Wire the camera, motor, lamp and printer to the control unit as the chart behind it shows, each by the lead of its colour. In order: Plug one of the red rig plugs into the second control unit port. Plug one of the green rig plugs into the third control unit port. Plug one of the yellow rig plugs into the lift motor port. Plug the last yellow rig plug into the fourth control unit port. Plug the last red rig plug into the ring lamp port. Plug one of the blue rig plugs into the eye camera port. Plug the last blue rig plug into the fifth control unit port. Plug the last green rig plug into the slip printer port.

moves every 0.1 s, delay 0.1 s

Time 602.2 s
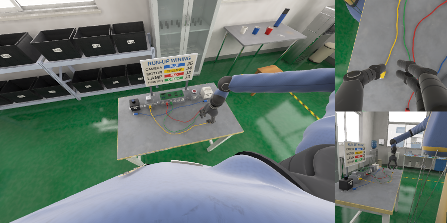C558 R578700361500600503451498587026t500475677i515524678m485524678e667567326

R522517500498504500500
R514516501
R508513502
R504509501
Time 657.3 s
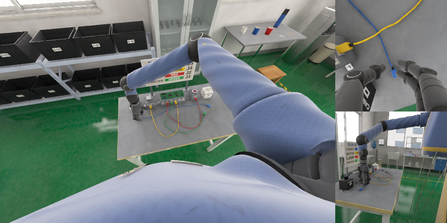C558 R441707371500600500477500403027t500475677i515524678m485524678e534569380

R495499500500484500500
R495501499500488500500
R495503498500491500500
R495503498500495500500
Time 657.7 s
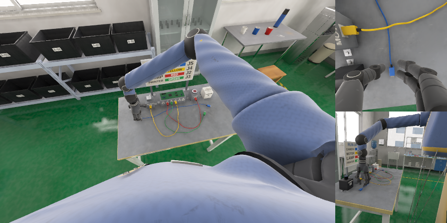C558 R439707371500600500503500400027t500475677i515524678m485524678e530566380

R497503499
R499503499
hold
hold
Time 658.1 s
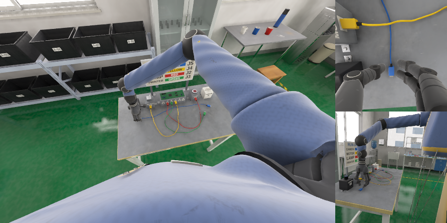C558 R438709371500600500507500400027t500475677i515524678m485524678e529567380

hold
R497500499500497500500
R495502499500494500500
R493504498500491500500
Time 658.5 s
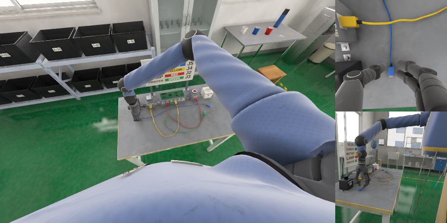C558 R437709371500600500510500401027t500475677i515524678m485524678e528567379

R493504498500488500500
R494504499500488500500
R495505499500489500500
R496507498501493500500
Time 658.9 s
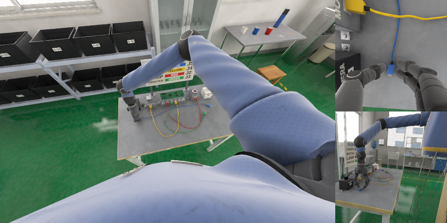C558 R434712371500600500527500404027t500475677i515524678m485524678e525567379

R495509498501497500500
R496507498e494504498
R497504499
hold
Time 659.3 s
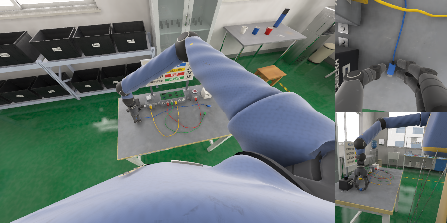C558 R433714371500600500532500405026t500475677i515524678m485524678e521568378

Rt500505500i500494500m500495500
hold
Rt500505500m500495500
Rt500505500i500494500m500495500
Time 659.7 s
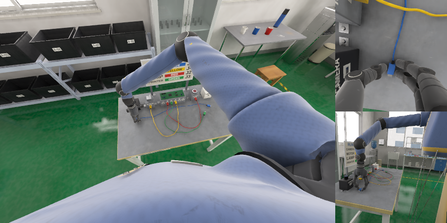C558 R432714371500600501532501405020t500478677i515520678m485521678e521568378

Rt500505500i500494500m500495500
Rt500505500i500494500m500495500
Rt500502499i500498499m500499499
Rt500506497i500496498m500497498
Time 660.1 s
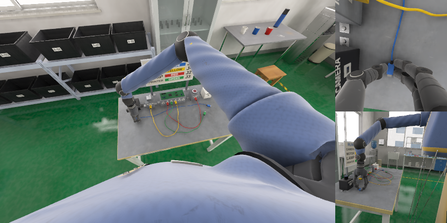C558 R432714371500600501532501405014t500480677i515516679m485516679e521567378

Rt500511496i500493497m500494497
Rt500513495i500491497m500492497
R500502498499500500500i500492497m500492497
hold
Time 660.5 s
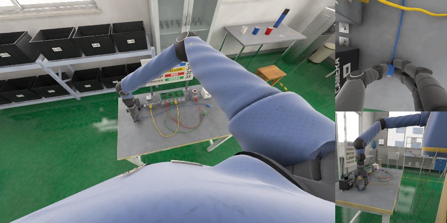C558 R432715371500600501532501405011t500482676i515514678m485516677e521568378

hold
R500500497t500509497i500494498m500493498
R500498497t500503499i500500499m500499499
Rt500496500i500506500m500505500
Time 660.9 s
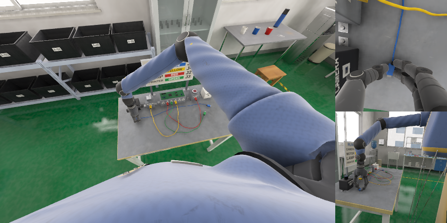C558 R432715370500600500532500405011t500482676i515514678m485516678e521568378

R500498499t500494501i500508501m500506501
R498498499t500494501i500508501m500506501
R497499499i500504500
R497501499t500499500m500501500
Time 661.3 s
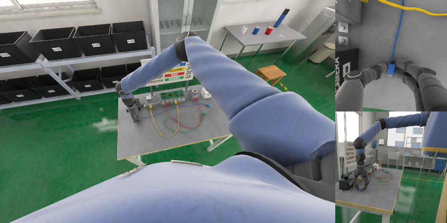C558 R432714370500600500532500405023t500476677i515522678m485522678e521567378

R499503499
hold
Rt500504500i500497500m500495500
Ri500496500
Ri500496500m500495500
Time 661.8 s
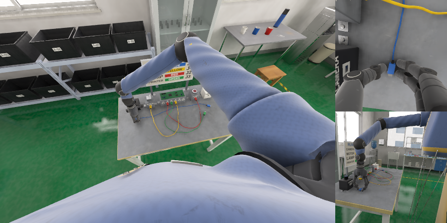C558 R432715371500600500532500405023t500476676i515522678m485522678e521568378

Rt500505500i500496500m500495500
Ri500496500m500495500
Rt500505500i500496500m500495500
Rt500502499i500499500m500498499
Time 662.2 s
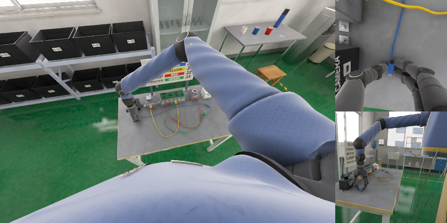C558 R432714371500600501532501405016t500479677i515518678m485517678e521568378

Rt500507497i500497498m500496498
Rt500511496i500493497m500493497
Rt500512495i500492497m500492497
hold
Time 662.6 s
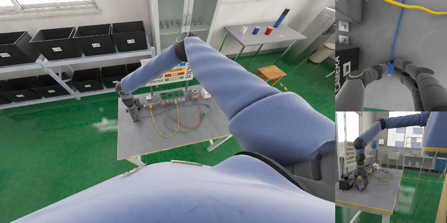C558 R432715371500600501532501405013t500481676i515517677m485516678e521568378

Rt500511496m500492497
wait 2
R500500498t500505499i500496499m500496499
R500498498t500499500i500499500m500499500
Rt500499500i500501500m500501500
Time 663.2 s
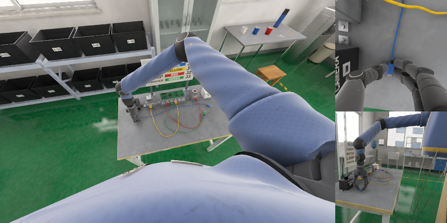C558 R432715371500600500532500405013t500481676i515517678m485515678e521568378

R500498499t500498500i500503500m500503500
R499498500t500498500i500504500m500503500
R499499500
R499502500m500504500
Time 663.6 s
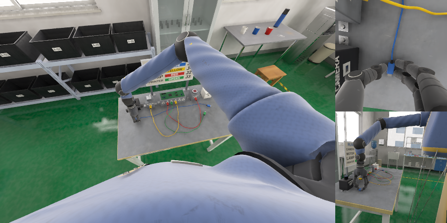C558 R432714370500600500532500405018t500478676i515519678m485518678e521568378

R500503499t500504500i500496500m500496500
R500502499
hold
Rt500502500i500495500m500495500
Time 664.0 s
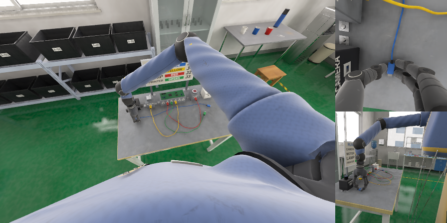C558 R431715371500600500532500405017t500479677i515518678m485517678e521568378

Rt500502499i500499499m500498499
Rt500507497i500496498m500495498
Rt500512496i500493497m500493497
Rt500512496m500492497
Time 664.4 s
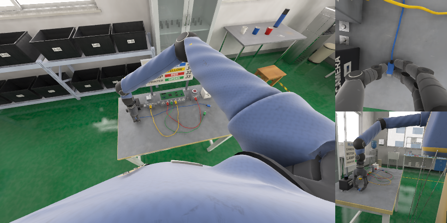C558 R431715371500600500532501405014t500480676i515517677m485515678e521568378

hold
Ri500492497
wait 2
R499499498t500509497i500493498
R497495497i500494498m500494498
R491490496t500506498i500495499m500495498
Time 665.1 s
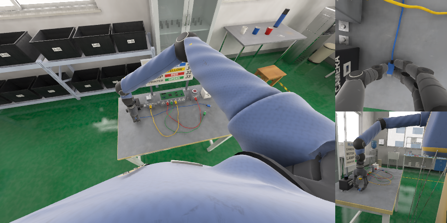C558 R431714371500600500532500405013t500481676i515516677m485515678e521568378

R485486494t500505499i500497499m500496499
R478489490500501499500
R472495487500503499500m500497499
R470498486500504500500t500505498
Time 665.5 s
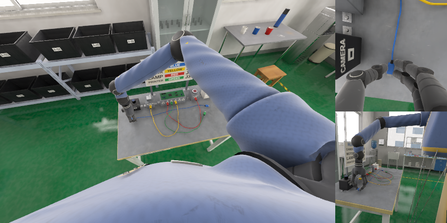C558 R423710367500600500531500405013t500480677i515517678m485515678e516566376

R469498485500505500500e479515490
R470497486501505500500e480522489
R471498486501505500500m500496498
R471498486501505500500
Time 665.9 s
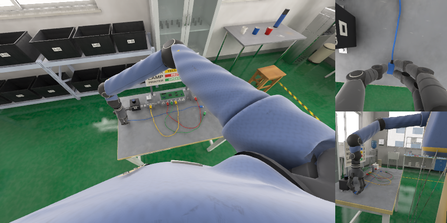C558 R411710362501600500523500403013t500480676i515517678m485516678e506573372

R472498486500504500500
R477498488500503500500
R482498491
R488499494
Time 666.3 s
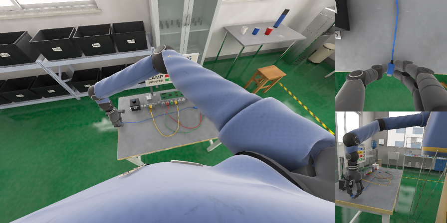C558 R399709357501600500518500402013t500480676i515517678m485515678e496576367

R493499496501500501500
hold
hold
hold
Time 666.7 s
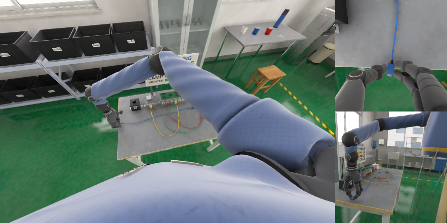C558 R396709355500600500518500402013t500480676i515517678m485515678e493576365

hold
hold
hold
R501499499
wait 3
R500495499
R501490499
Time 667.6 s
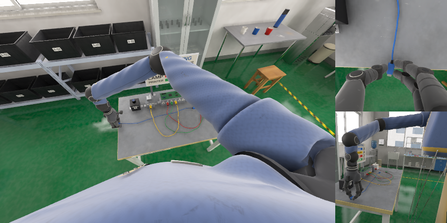C558 R397709355500600500518500402013t500480676i515517678m485515678e493577365

R505483501500503501500t500504499m500497500
R509479503501506502500
R514481505503511505500m500497499
R518487505504517508500i500497499
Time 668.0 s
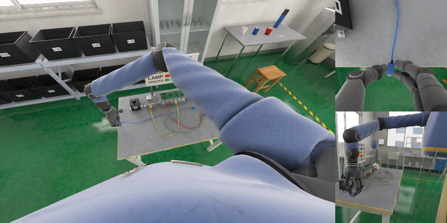C558 R399703356498600501513502401014t500480677i515517678m485516678e498573368

R522492507504521510500
R523496508504524510500e546509514
R524498509503526509500t500505498i500496499m500496499e543510511
R524499509501526508500t500506498
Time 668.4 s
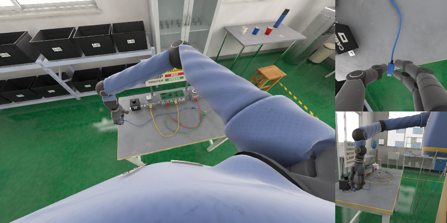C558 R407699360486598510481508402014t500480677i515517678m485516678e516575375

R524499509499526506500i500495498
R524500509496526504500t500507497i500494498m500495498
R523500510494526501500m500494498
R522499510492526499500
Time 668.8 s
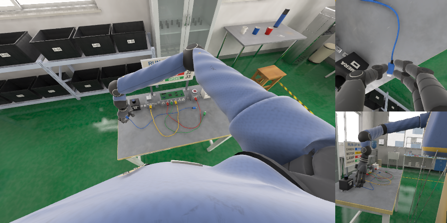C558 R418699365482597516443503418013t500481676i515517678m485516678e532581378

R521500510491525498500e516506501
R519501511490523497500
R514502512490520496500
R510505512491517496500t500505499i500495499m500496499e500500500
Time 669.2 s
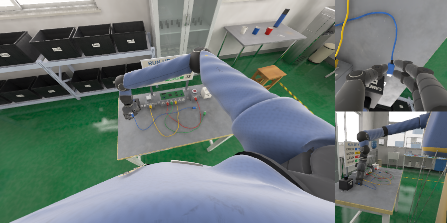C558 R427699369487599509419495442013t500481676i515517678m485515678e539584378

R504510515494513497500i500496499e493492501
R498512517496509498500t500504499e491495500
R496508516498505499500t500505498
R497503514
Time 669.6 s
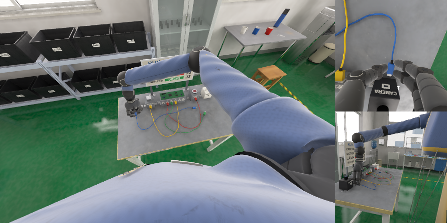C558 R430703375493600500407493464013t500480677i515517678m485515678e537583378

R497500511
R498499507
R498499504
R498499502
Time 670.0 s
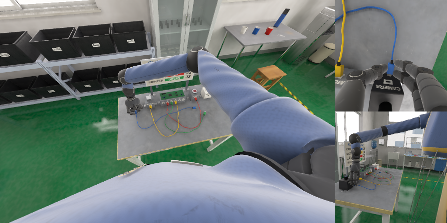C558 R429705381493600498406493467013t500480676i515517678m485515678e536583378

R499499501
hold
hold
hold
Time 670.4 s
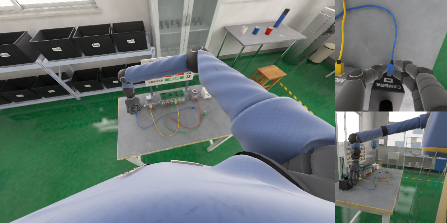C558 R429705382493600499406493467013t500480676i515517678m485515678e536583378

hold
hold
hold
R498499499
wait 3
R499499499t500507498i500494498m500494498
R498499501500499499500t500508497
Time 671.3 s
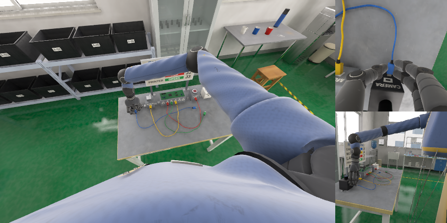C558 R429705382493600499406493467013t500480676i515517678m485515678e536583378

R497499503500498498500i500493498
R497499504501498498500m500493498
R498498503
R498498503
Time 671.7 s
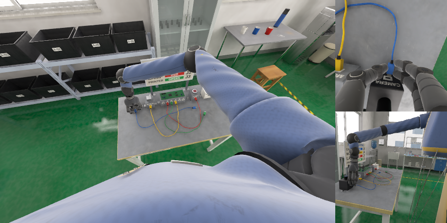C558 R428705384496600499407495464013t500481676i515516678m485515678e533582377

R499499503
R499499503
R499499504
R498498504
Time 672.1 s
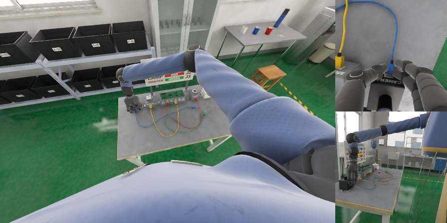C558 R428705386496600499407496464013t500481676i515516678m485515678e532582377

R498498506t500509497i500492497m500493497
R498499507t500510496m500492496
R498499508t500512496i500491496m500491496
R498499509
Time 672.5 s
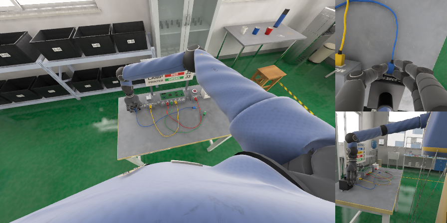C558 R428705388496600498407495464013t500481676i515517678m485515678e531582378

R497499510501500500500i500491497
R499499499
R500499498501501500500
hold
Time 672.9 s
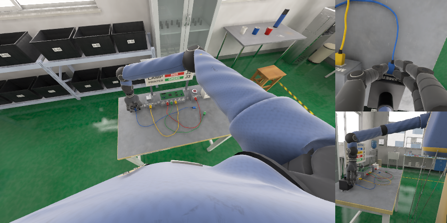C558 R428705388496600499407496464012t500482676i515517678m485515678e531582378

hold
hold
hold
R500499499t500506498i500495498m500495498
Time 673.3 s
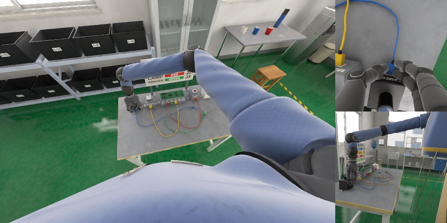C558 R428705387496600499407496464012t500482676i515517678m485515678e532582377

R500499498t500501500i500499500m500499500
R500500498500499500500t500499500i500501500m500501500
R500501497500498500500t500498500i500502500m500502500
R501501497500498500500
R500501497500498500500
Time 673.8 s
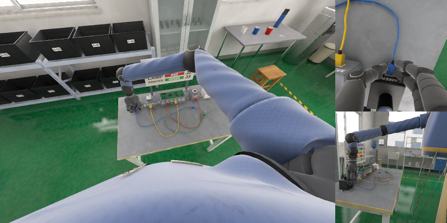C558 R428705387496600499407496462015t500480677i515518678m485517678e532582377

Rt500501500
hold
Rt500504500i500496500m500495500
Rt500505500i500495500
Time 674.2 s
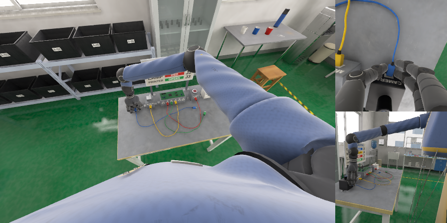C558 R428706386496600498408495461016t500480677i515519678m485518678e532582377

Rt500501500i500495500m500499500
R500499499t500502499i500499500m500498499
Rt500506497i500497498m500494497
Rt500511495i500494497m500491496
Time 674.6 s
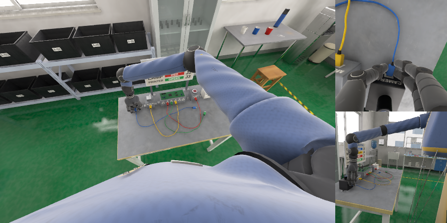C558 R428705386496600498408495461013t500481677i515516679m485517679e532582377

Rt500513495i500492497m500489496
Ri500492497
hold
hold
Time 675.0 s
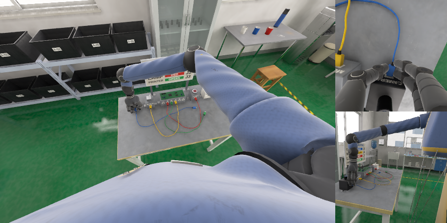C558 R428706386496600498408495461010t500483676i515515678m485516678e532582377

hold
R499498501
R499498503
R498499505
R498499506
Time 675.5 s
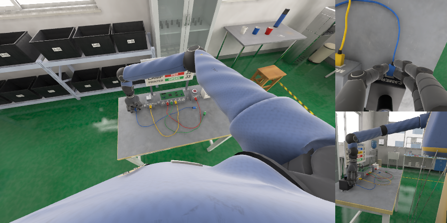C558 R428705387496600498408495461010t500483676i515515678m485516679e532582377

R498499507501500500500
R498499507
R498499508
R498499510
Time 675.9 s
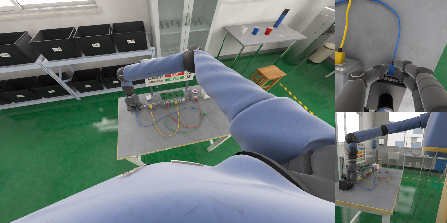C558 R428706388496600498408495460010t500483676i515515678m485516679e531582378

R499499499
hold
hold
R499499500500500500500
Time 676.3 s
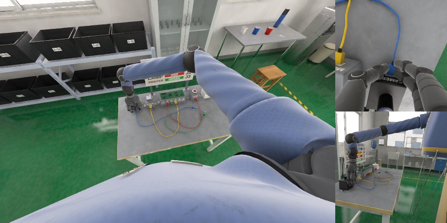C558 R428706388496600498408496461010t500483676i515516678m485516679e532583377

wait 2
R499499500t500510496i500493497m500490496
R499499499t500504498i500497499m500495498
Rt500497500i500503500m500502499
R499499498t500495500i500504500m500504499
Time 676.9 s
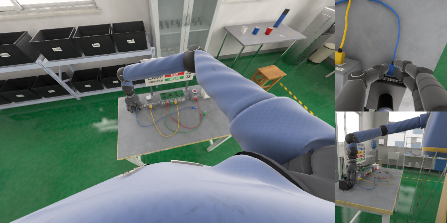C558 R428706388496600498408495460011t500483676i515516678m485516679e532583377

Ri500505500
R499498497t500497500m500503500
R499494496t500499500i500501500m500501500
R500489493t500497500i500503500m500504500
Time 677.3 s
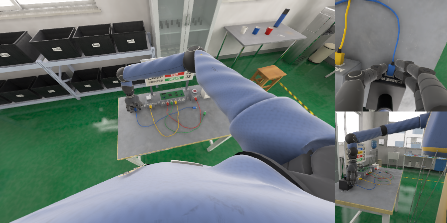C558 R428705387496600498408495461020t500478676i515520678m485520678e532583377

R502482486501501500500
R506477478501502500500
R521478474503506502500
R536483476506511505500e550492507
